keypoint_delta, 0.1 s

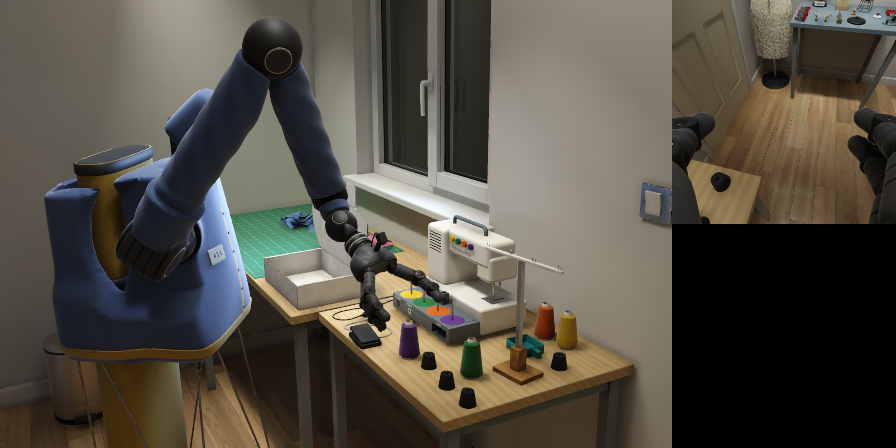R 135 574 1372, 53 51 -68, -81 6 -59, 137, tips 0 -81 177, 15 79 179, -15 79 179. Camera 858, -1 27 96, 100 4 0

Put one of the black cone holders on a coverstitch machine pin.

R501519518490513529541504516t500507499i500490499m500490499
